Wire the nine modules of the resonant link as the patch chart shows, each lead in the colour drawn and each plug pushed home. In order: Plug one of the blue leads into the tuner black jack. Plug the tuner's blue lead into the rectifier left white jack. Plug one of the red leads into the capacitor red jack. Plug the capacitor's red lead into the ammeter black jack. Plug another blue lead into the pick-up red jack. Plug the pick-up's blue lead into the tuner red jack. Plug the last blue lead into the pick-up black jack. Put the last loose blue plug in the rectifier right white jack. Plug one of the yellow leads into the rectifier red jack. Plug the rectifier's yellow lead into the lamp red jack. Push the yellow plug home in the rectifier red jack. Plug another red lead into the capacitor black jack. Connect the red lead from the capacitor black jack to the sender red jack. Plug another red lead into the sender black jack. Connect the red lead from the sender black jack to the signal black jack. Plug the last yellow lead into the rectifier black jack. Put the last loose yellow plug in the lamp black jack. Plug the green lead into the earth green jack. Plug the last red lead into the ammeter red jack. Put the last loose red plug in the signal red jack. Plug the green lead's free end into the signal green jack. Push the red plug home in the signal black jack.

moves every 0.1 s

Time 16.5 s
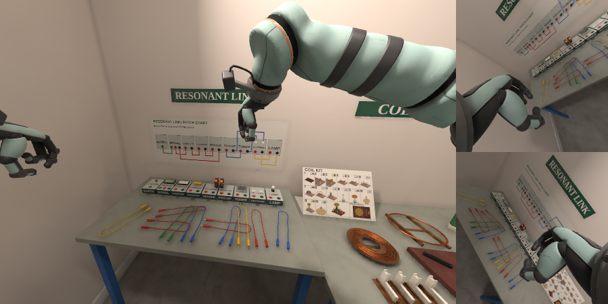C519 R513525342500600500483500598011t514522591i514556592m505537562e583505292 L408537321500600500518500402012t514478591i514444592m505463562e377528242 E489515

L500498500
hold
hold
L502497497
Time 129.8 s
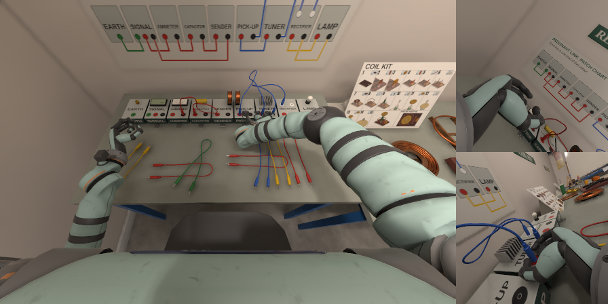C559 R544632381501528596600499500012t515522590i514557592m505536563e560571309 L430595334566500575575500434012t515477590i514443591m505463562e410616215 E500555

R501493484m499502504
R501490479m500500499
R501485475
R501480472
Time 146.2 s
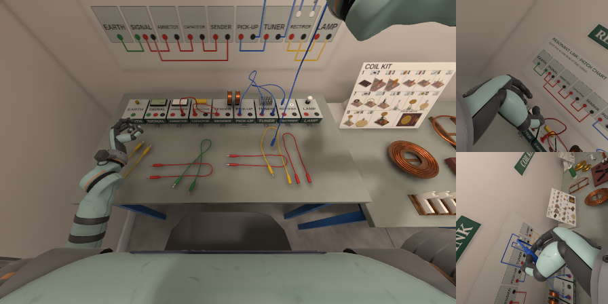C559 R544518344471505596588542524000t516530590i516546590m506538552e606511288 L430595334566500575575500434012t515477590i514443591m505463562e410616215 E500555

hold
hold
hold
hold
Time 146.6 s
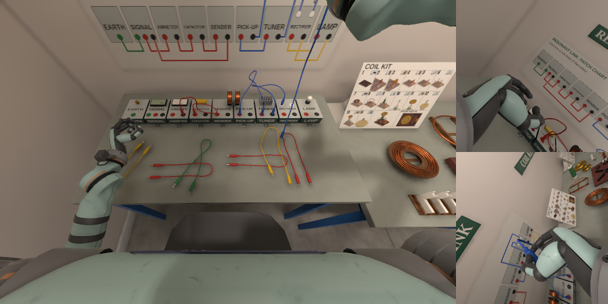C559 R544518344471505596588542524000t516530590i516546590m506538552e606511288 L430595334566500575575500434012t515477590i514443591m505463562e410616215 E500555

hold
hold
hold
R492499498501498500500
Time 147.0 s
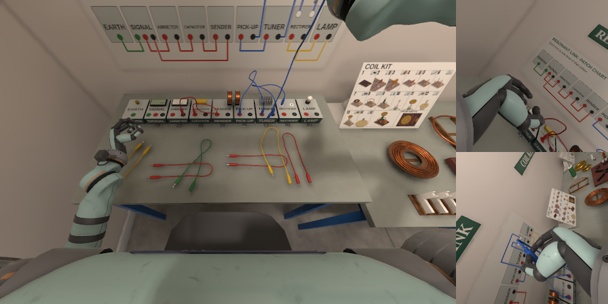C559 R543518344470505595587542525000t516530590i516546590m506538552e606511288 L430595334566500575575500434012t515477590i514443591m505463562e410616215 E500555

R482500497503495499500
R470500496505492499500
R458501495506489499500
R451502494507487499500e472510524
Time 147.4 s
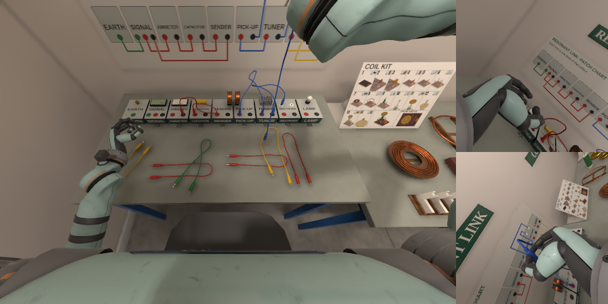C559 R528518343458499591584538539000t516530590i516546590m506538552e598512294 L430595334566500575575500434012t515477590i514443591m505463562e410616215 E500555

R449502494508486499500
R450503494508486499500
R453506495508487500500
R465515498505490499500
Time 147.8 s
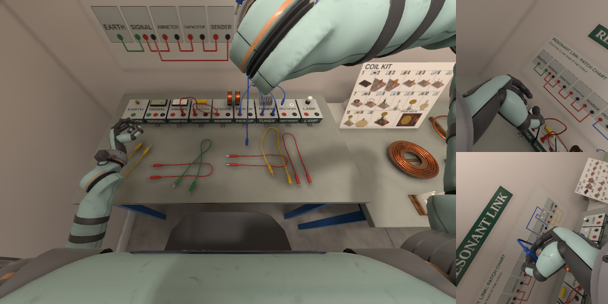C559 R506521341441490580575531558000t516529590i516546590m506538552e584517304 L430595334566500575575500434012t515477590i514443591m505463562e410616215 E500555

R479526501502494498500
R495538505499498498500
R506546508497501498500
R510549509495502497500
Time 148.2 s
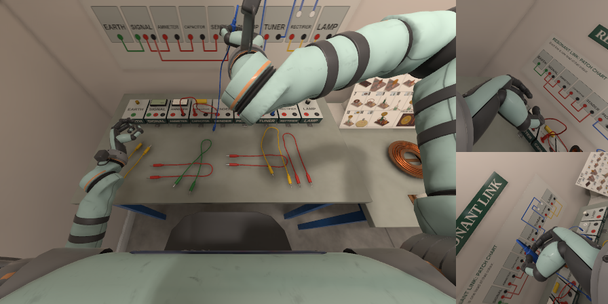C559 R504539344440494580575530559000t516529590i516546590m506538552e581527308 L430595334566500575575500434012t515477590i514443591m505463562e410616215 E500555

R511549510495503497500
R513548513496506497500t501520489
R515546515497509496500
R516544517498511495500
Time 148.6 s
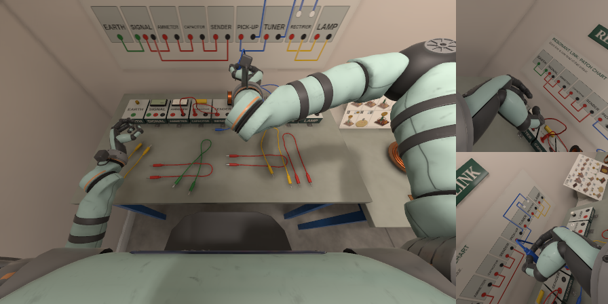C559 R510561351448502586582529549000t514530590i516546590m506538552e582539310 L430595334566500575575500434012t515477590i514443591m505463562e410616215 E500555

R518544519498512495500
R518544520498513495500
R518543520498513495500
R518541519499513494500
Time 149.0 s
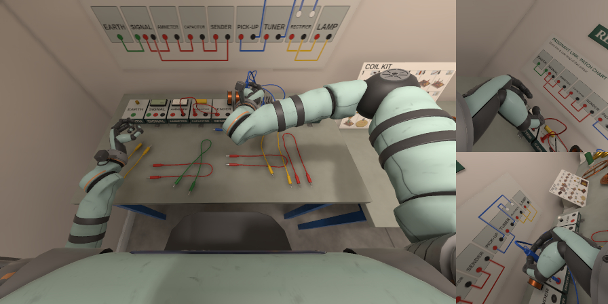C559 R518581361466507594592523532000t513530590i516546590m506538552e579551310 L430595334566500575575500434012t515477590i514443591m505463562e410616215 E500555

R518539519500514493500
R517535519500514491500t505520488
R516532518500514490500
R515530517500514490500
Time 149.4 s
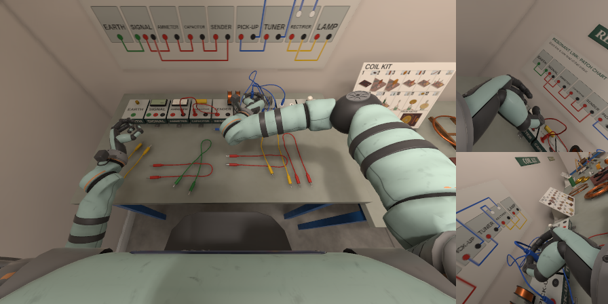C559 R526598370488510599599509511000t514530590i516546590m506538552e572563310 L430595334566500575575500434012t515477590i514443591m505463562e410616215 E500555

R513530516500512490500
R509528514500508493500
R506526513500505496500
R503525512
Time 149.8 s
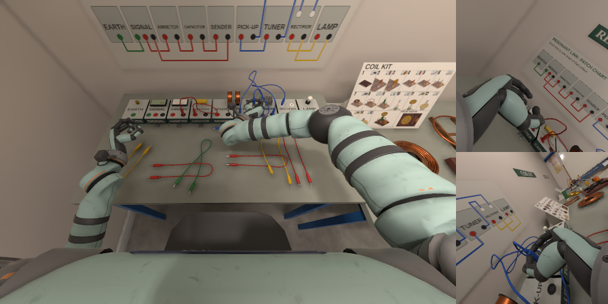C559 R530611377501510600600499500000t514530590i516546590m506538552e563571309 L430595334566500575575500434012t515477590i514443591m505463562e410616215 E500555

R501524511
R501523511
R501521510
R500516507
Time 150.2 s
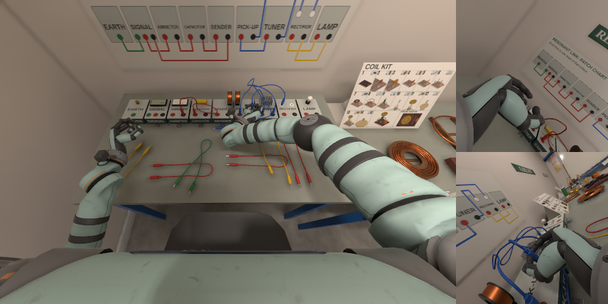C559 R530621381501510600600499500000t514530590i516546590m506538552e555576306 L430595334566500575575500434012t515477590i514443591m505463562e410616215 E500555

R500509504
R500503501
R501500500499500500500
hold
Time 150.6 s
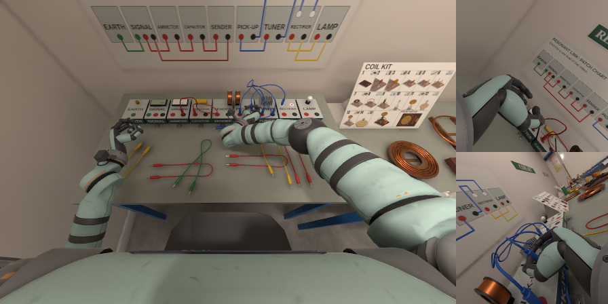C559 R530623383500511599600499500000t514530590i516546590m506538552e552578306 L430595334566500575575500434012t515477590i514443591m505463562e410616215 E500555

R501498499
hold
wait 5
R499500499
R497502500
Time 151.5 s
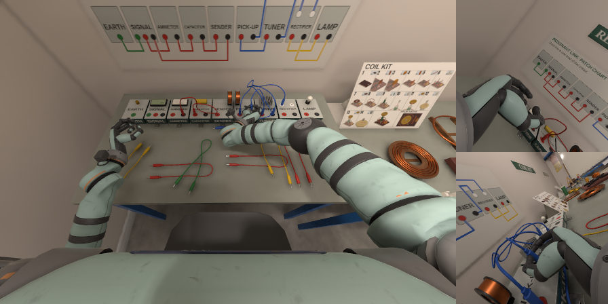C559 R530624383500511599600499500000t514530590i516546590m506538552e552578305 L430595334566500575575500434012t515477590i514443591m505463562e410616215 E500555

R497504500
R497506499
R499505499
R500504499t505520488i504482487
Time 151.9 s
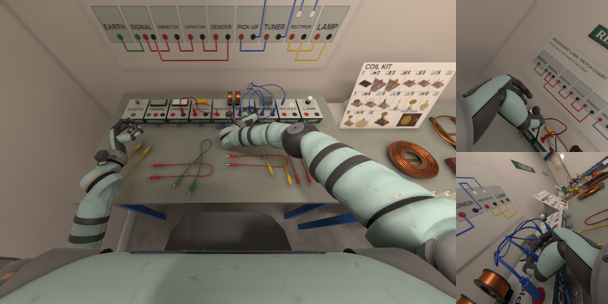C559 R528626383500511599600499500000t514530590i516546590m506538552e548580304 L430595334566500575575500434012t515477590i514443591m505463562e410616215 E500555

hold
hold
hold
R502501498496500501500
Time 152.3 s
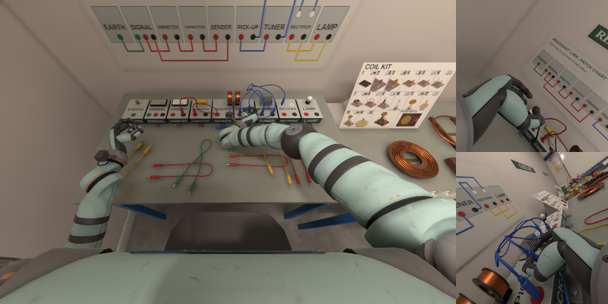C559 R528627383500511599600499500000t514530590i516546591m506538552e548580304 L430595334566500575575500434012t515477590i514443591m505463562e410616215 E500555

R503502497492500501500
R504504496490500501500
R504505496489500500500
R503507496492500500500
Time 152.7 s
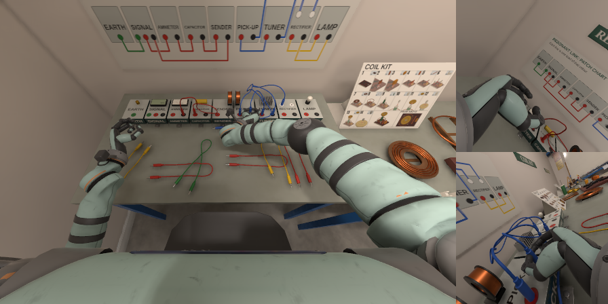C559 R529629382500524597600499500000t516530590i516547591m506538552e552577306 L430595334566500575575500434012t515477590i514443591m505463562e410616216 E500555

R502507498496500501500
R501510498
R500511498
R500510498t501519489i504481485
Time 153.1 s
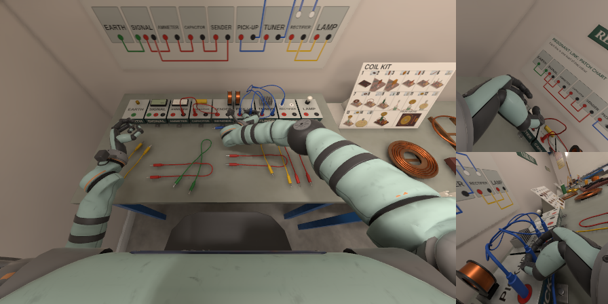C559 R530631382500527596600499500000t518530589i516547591m506538552e551578306 L430595334566500575575500434012t515477590i514443591m505463562e410616216 E500555

R500509498
Rt499519488i504481486
hold
hold
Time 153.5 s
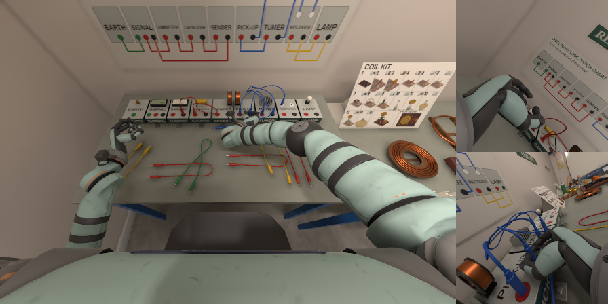C559 R530633382500527596600499500000t519530589i516547591m506538552e551579305 L430595334566500575575500434012t515477590i514443591m505463562e410616216 E500555

R500502499
R500499499t499515491i503485490
R501499499t500505497i501494497
Rt501499500i501500500
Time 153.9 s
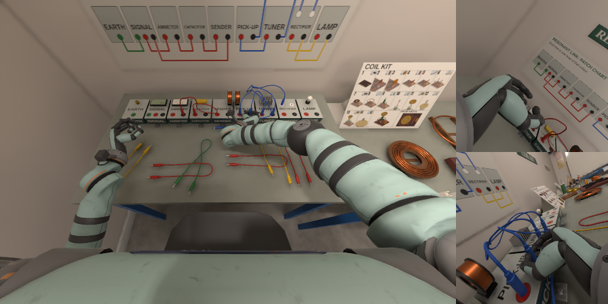C559 R530632382500528596600500500000t519530589i516547591m506538552e552579305 L430595334566500575575500434012t515477590i514443591m505463562e410616216 E500555

Ri500501500
Rt500499500i500501500
R500499499t500498500i500502500
Rt499494500i499507499m500500502
Rt496492501i498508499m500499505
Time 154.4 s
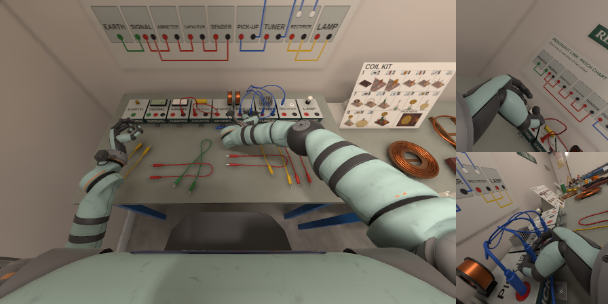C559 R530632382500528596600500500008t519525590i516553591m506538553e552579305 L430595334566500575575500434012t515477590i514443591m505463562e410616215 E500555

Rt496495501
Rt496499500i499502500m500500505
Rt498501500m500500505
R501497495m500500505
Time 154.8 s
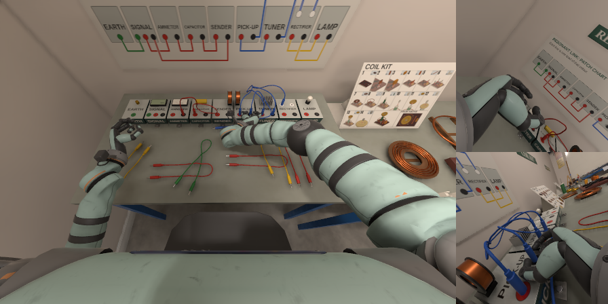C559 R530632381500528596600500500012t515522590i514557591m506537560e552579305 L430595334566500575575500434012t515477590i514443591m505463562e410616215 E500555

R501496491e503496502
R502493485500501500500
R502489479
R501485474
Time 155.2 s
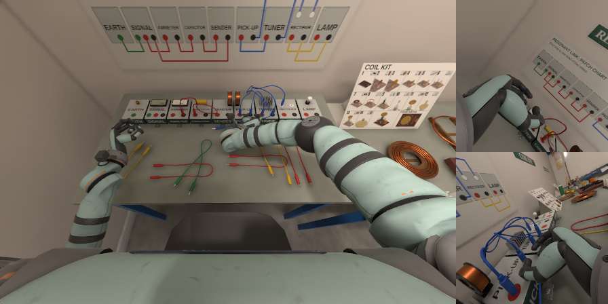C559 R530629374501528596600500499012t515522590i514557591m506537562e556577306 L430595334566500575575500434012t515477590i514443591m505463562e410616215 E500555

R501481472t499500500
R501477471
R501474472
R501473475
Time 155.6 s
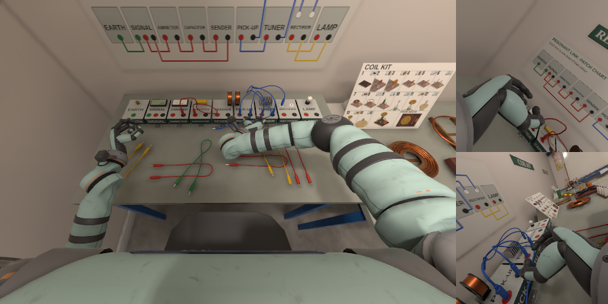C559 R529621363500529596600500500012t514522590i514557591m506537562e567576306 L430595334566500575575500434012t515477590i514443591m505463562e410616215 E500555

R498475478501499500500e510493502
R499473480e488450519
R501465480e472420524
R503459481501502499500e468418514
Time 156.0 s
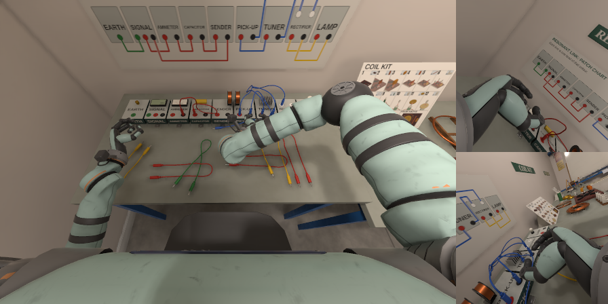C559 R529606353498528596600500502012t514522590i514557591m506537562e565558312 L430595334566500575575500434012t515477590i514443591m505463562e410616215 E500555

R502457483500503499500e471428504
R502461486e478444498
R502473490e483459495
R502483495e487474495
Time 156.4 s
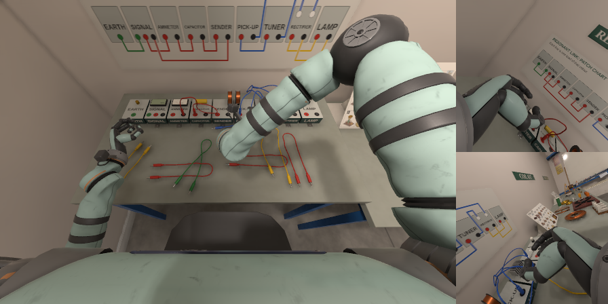C559 R530593348500528596600500500012t514522590i514557591m506537562e555533312 L430595334566500575575500434012t515477590i514443591m505463562e410616215 E500555

R501491498e495490498
Re500499500
hold
hold
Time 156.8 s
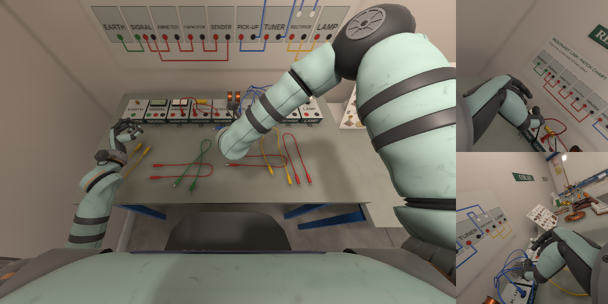C559 R529591348501528596600500499012t514522590i514557591m506537562e554529311 L430595334566500575575500434012t515477590i514443591m505463562e410616215 E500555

R501500498
R500504497499503505500
R497513496498508516500
R494524494496514527500e506517503
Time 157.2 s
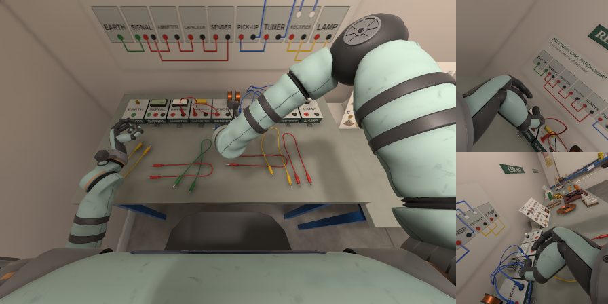C559 R528596347504530595598516491012t514522590i514557591m506537562e555532312 L430595334566500575575500434012t515477590i514443591m505463562e410616215 E500555

R488534491494520538500e508522503
R479541488492527547500e514532503
R469544487490533554500e519540502
R459542490488539559500e521541500
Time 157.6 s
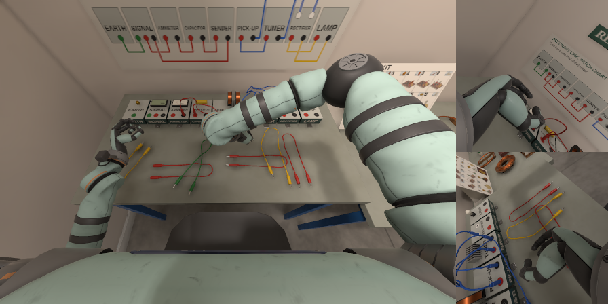C559 R517616342517549585549571449012t514522590i514557591m506537562e559545313 L430596334566500575575500434012t515477590i514443591m505463562e410616215 E500555

R452533497487544562500e523542497
R449520508486547562500e525543494
R454507520486547559500
R466497532488545554500
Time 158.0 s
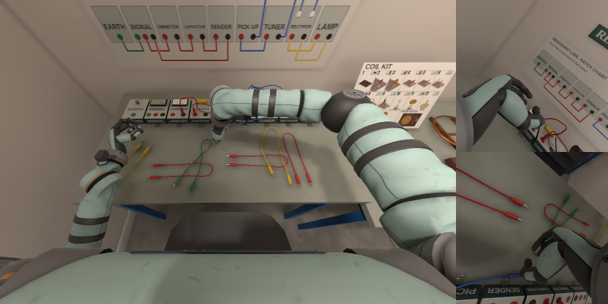C559 R496624347512579560441555440012t514522590i514557591m506537562e567562311 L430595334566500575575500434012t515477590i514443591m505463562e410616215 E500555

R482491541490541548500
R495489542493536540500
R504491536495529531500
R508493526497519521500
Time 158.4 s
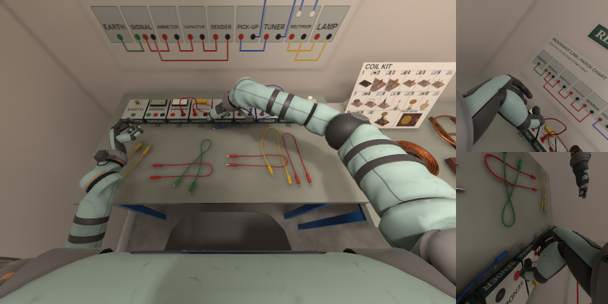C559 R493621363494587548403506478012t514522590i514557591m506537562e575574306 L430595333566500575575500434012t515477590i514443591m505463562e410616215 E500555

R506496514500510511500
hold
R501498499
hold
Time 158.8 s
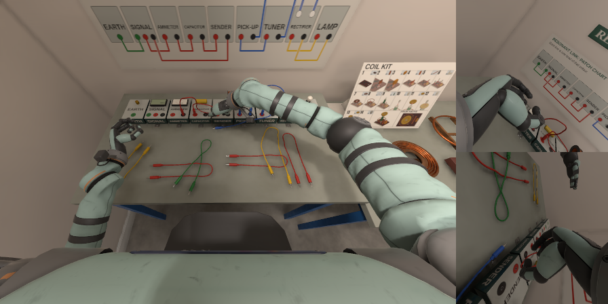C559 R494621366492587549401500484012t514522590i514557591m506537562e576576305 L430595334566500575575500434012t515477590i514443591m505463562e410616215 E500555

hold
R501505501t500495500i500505500
R501512503i499505500
R500520504
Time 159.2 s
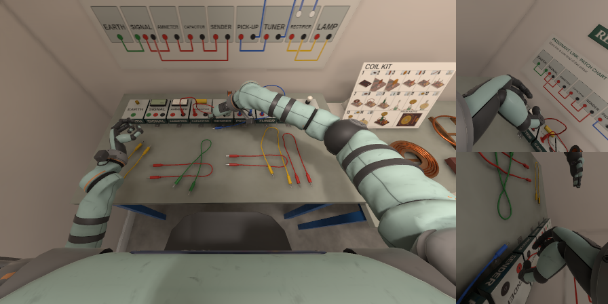C559 R494625367492587549401500483018t514518590i514561591m506537562e575578304 L430595334566500575575500434012t515477590i514443591m505463562e410616215 E500555

R500526506
R501527506
R501525506
R501521504500500500500
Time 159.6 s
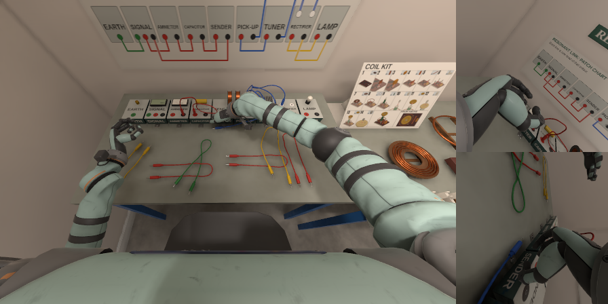C559 R494637370492587549401500483019t514518590i514562591m506537562e569583302 L430595334566500575575500434012t515477590i514443591m505463562e410616215 E500555

R500514502
R500510501
R501509500
R501509499
